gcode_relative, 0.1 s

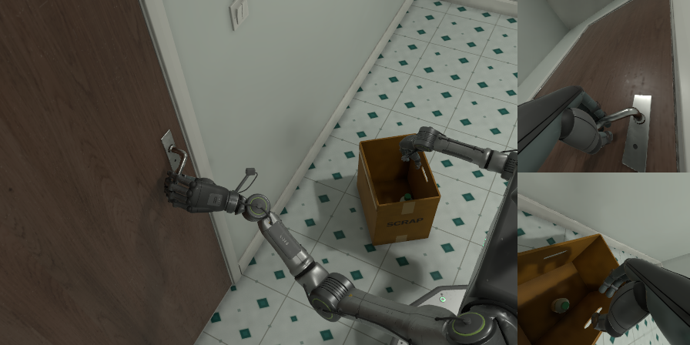R 477 -612 393, -26 -7 -96, 80 -57 -17, 42, tips 18 26 148, 25 86 149, 5 86 149, -15 87 145, -33 89 130. L 957 176 974, 100 -6 -6, -9 -69 -72, 6, tips 18 -44 148, 25 -68 149, 5 -67 149, -14 -70 145, -33 -73 130. Camera 197 775 2151, 37 -48 -79, -86 -49 -10

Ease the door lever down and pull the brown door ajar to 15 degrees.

T1 G91 G1 X0.0 Y0.0 Z0.0 A0.0 B0.0 C0.0 S42.2
T2 G91 G1 X-0.2 Y-0.7 Z-1.0 A-1.1 B0.0 C0.1 S5.7
T2 M100 (little) 0.5 1.3 -0.2
